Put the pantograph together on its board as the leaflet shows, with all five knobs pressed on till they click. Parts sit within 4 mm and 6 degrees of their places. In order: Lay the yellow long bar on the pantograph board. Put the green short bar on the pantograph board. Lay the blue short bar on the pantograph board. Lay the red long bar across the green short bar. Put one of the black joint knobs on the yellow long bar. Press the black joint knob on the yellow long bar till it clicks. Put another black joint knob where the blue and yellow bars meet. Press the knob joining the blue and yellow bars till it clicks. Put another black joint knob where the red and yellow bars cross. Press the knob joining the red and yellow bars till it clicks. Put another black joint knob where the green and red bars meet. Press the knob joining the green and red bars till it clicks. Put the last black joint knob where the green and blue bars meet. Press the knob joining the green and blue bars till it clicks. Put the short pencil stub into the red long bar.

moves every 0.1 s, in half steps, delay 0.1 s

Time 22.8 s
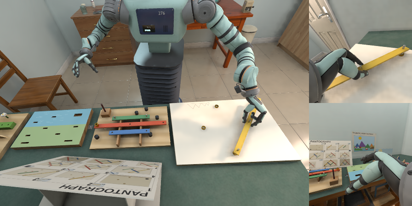C549 R407603400545557431439463430080t513490603i518589604m503590605e397598519 L592630333470587461421500561008t513475605i513446605m505463558e615604433

hold
hold
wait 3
L498494502
hold
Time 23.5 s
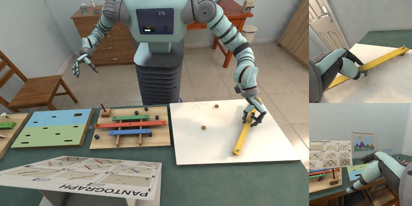C549 R407603400545557431439463430080t513490603i518589604m503590605e397598519 L592631333470587461421500561008t513475605i513446605m505463558e615604433

hold
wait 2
L502494502
L502496502
L500502502
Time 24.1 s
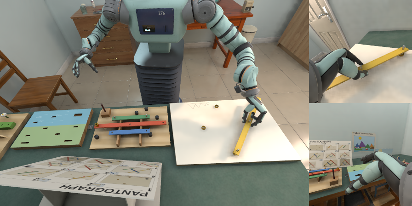C549 R407603400545557431439463430080t513490603i518589604m503590605e397598519 L592630333470587461421500561008t513475605i513446605m505463558e615604433

hold
L500498502
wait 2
L500502502
L500508502t499498499i500502499
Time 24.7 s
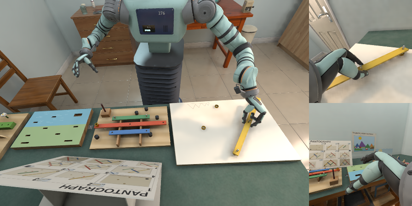C549 R407603400545557431439463430080t513490603i518589604m503590605e397598519 L592631333470587461421500561008t513475605i513446605m505463558e615604433

L500506502t500499500i500501500
Lt500501500i500499500
Lt500502500i500497500
Lt500503500i500497500
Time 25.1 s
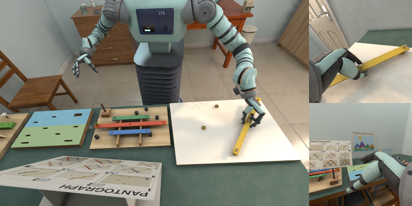C549 R407603400545557431439463430080t513490603i518589604m503590605e397598519 L592633333470587461421500561008t512475605i513446605m505463558e615605433

Lt500504500i500496500
hold
Li500499500m500500501
Lm500500502
hold
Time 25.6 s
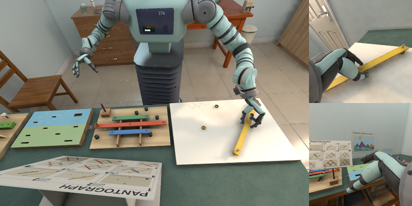C549 R407603400545557431439463430080t513490603i518589604m503590605e397598519 L592633333470587461421500561014t512479604i513442605m505463559e615605433

Lm500500502
Lm500500502
hold
L500492502m500500502
L500464502
L494436501500502500500
L465434505500508500500
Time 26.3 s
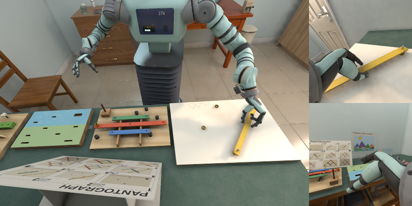C549 R407603400545557431439463430080t513490603i518589604m503590605e397598519 L592629333470587461421500561014t512479604i513442605m505463562e615604433

L432448508500514502500e496492475
L411468511500518502500e488502474
L399486511500520502500e476512472
L395494511500522502500e470518469
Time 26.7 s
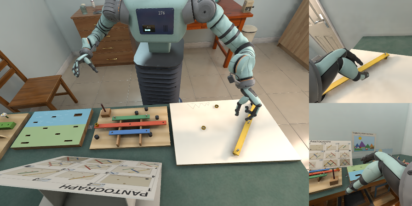C549 R407603400545557431439463430080t513490603i518589604m503590605e397598519 L579619334466587464427500568014t512479604i513442605m505463562e614602428

L395494511500522502500
L395496513499522504500
L393494512497522504500
L395494511499522504500
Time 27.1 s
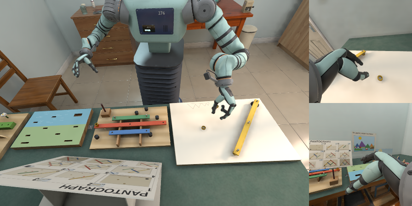C549 R407604400545557431439463430080t513490603i518589604m503590605e397598519 L555618337460586469439499579014t512479604i513442605m505463563e606607420

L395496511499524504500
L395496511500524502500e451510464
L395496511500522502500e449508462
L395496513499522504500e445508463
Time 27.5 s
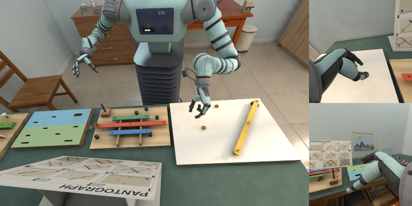C549 R407603400545557431439463430080t513490603i518589604m503590605e397598520 L531618339454586476453499588014t512479604i513442605m505463563e595611413

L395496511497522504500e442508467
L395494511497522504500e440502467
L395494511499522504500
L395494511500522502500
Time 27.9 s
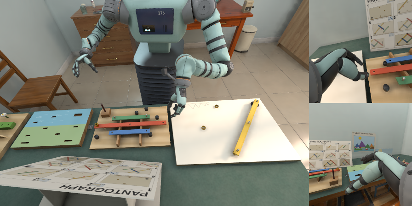C549 R407603400545557431439463430080t513490603i518589604m503590605e397598520 L507617342449585484468499595014t512479604i513442605m505463563e582612405

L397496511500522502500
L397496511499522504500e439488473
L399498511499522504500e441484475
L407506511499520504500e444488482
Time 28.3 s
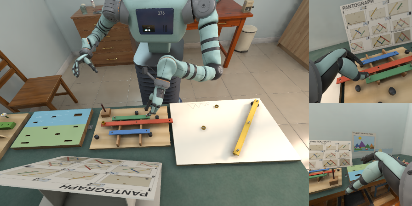C549 R407604400545557431439463430080t513490603i518589604m503590605e397598520 L483617345446584492485499599014t512479604i513442605m505463563e567611398

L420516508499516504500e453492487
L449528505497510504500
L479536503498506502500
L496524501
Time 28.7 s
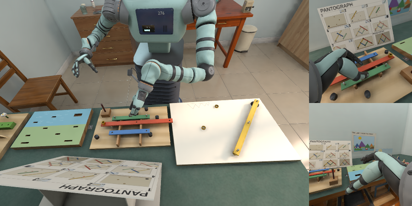C549 R407604400545557431439463430080t513490603i518589604m503590605e397598520 L466621347445583498497500600014t512479604i513442605m505463563e556609396

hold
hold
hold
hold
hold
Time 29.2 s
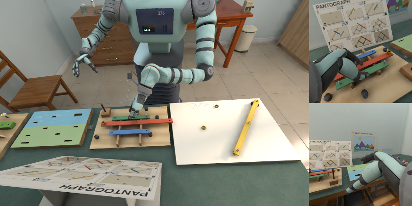C549 R407604400545557431439463430080t513490603i518589604m503590605e397598520 L465625347444583499498500600014t512479604i513442605m505463563e556609396

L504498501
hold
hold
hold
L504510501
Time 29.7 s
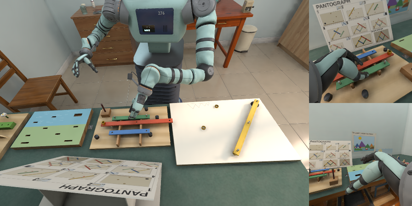C549 R407603400545557431439463430080t513490603i518589604m503590605e397598520 L465625347444583499498500600014t512479604i513442605m505463563e557610396

L506524501502500500500
L506526503
L504522503
L502516502t500497500i499501500
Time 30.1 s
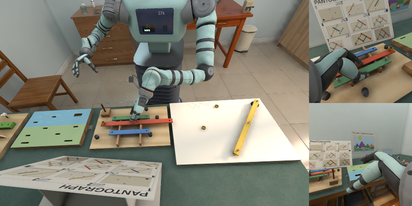C549 R407603400545557431439463430080t513490603i518589604m503590605e397598520 L466629346444583499498500600014t512479604i514442605m505463563e557611398

Lt501495500i499502501
Lt500495500
Lt500495500
Lt500496500i499504500
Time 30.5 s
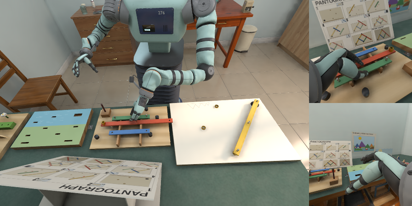C549 R407603400545557431439463430080t513490603i518589604m503590605e397598519 L466629346444583498498501600009t513475605i514443605m505463563e558611398

Lt500496500i499504500
Lt500496500i499504500
Lt500496500i499505500
Lt500495500i499505500
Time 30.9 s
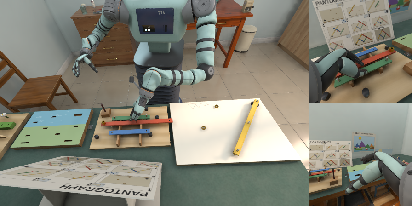C549 R407603400545557431439463430080t513490603i518589604m503590605e397598519 L466629346443582498498501600004t513471605i514444606m505463563e558611398

Lt500495500i499506500
Lt500495500i499507500
Lt499500500i500506500
Li500508499
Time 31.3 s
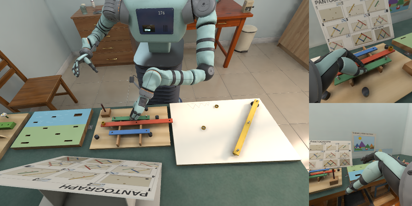C549 R407603400545557431439463430080t513490603i518589604m503590605e397598519 L466629346444583498498501600000t514467605i514449606m505463563e558611398

Lt499499499i500508498
Lt499493498i500508497m500500499
Lt500489497i502511496m500500497
Lt500487496i502512495
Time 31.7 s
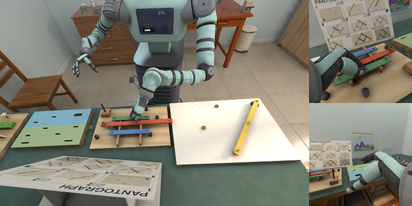C549 R407603400545557431439463430080t513490603i518589604m503590605e397598519 L466629346444583499498500600000t514468605i513451606m505463562e558611398

Lm500500497
Lm500500497
hold
hold
L497494504t499491496i501512496m500500499
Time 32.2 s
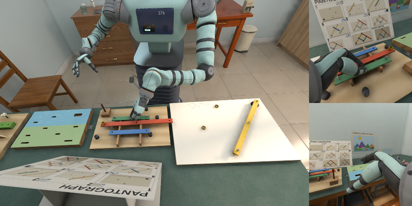C549 R407603400545557431439463430080t513490603i518589604m503590605e397598519 L466629346444583499498500600000t514467605i514450606m505463558e558611398

L502478502t499499498i500504498m500500501
L514462498t499509499i499495499m500499503e512488490
L533458495t500512500i499491500e526486488
L550472493t500512500i499490500m500500502e539492496
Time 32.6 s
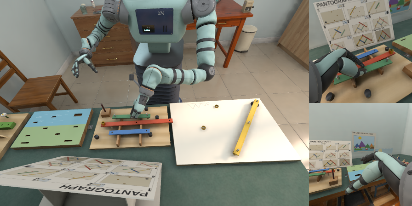C549 R407604400545557431439463430080t513490603i518589604m503590605e397598520 L468624346444583499498499600002t513471604i514449605m505463559e558610397

L564488489t500507500i499494500m500500502e552496504
L569496486i500498500e558496507
L569498484500498500500m500500501e556496506
L567500486m500501501e555494508
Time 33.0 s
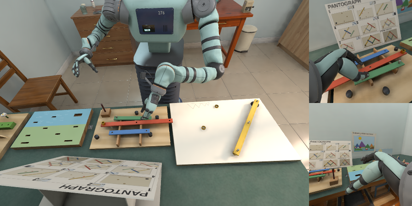C549 R407603400545557431439463430080t513490603i518589604m503590605e397598520 L481622343444583499498500600015t513480604i513441605m505463561e569608397

L561502487
L544512490
L527520496
L512512500
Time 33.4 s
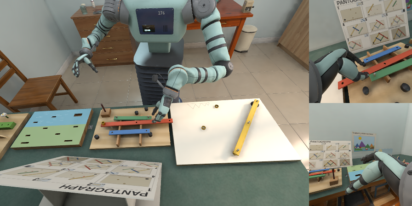C549 R407603400545557431439463430080t513490603i518589604m503590605e397598520 L492624340444583499497499600015t513480604i513441606m506464562e579607399

hold
hold
hold
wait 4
L504510503498500502500
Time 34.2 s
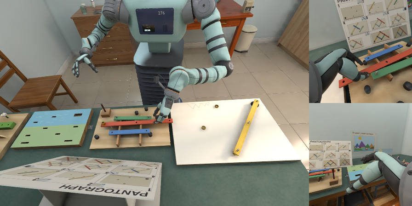C549 R407603400545557431439463430080t513490603i518589604m503590605e397598520 L493626340444583499497499600015t513480604i513441606m506464562e580608400

L506520501
L506524501
L504522503
L502512502
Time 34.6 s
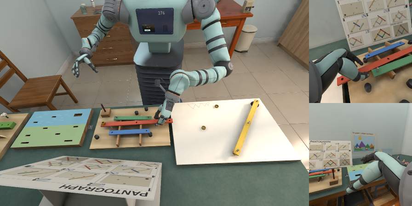C549 R407603400545557431439463430080t513490603i518589604m503590605e397598520 L494630340444583498497500600015t513480604i513441606m506464562e581609402

hold
hold
Lt500498501i500504500
Lt500496501i500506500
Lt500495500i500506500
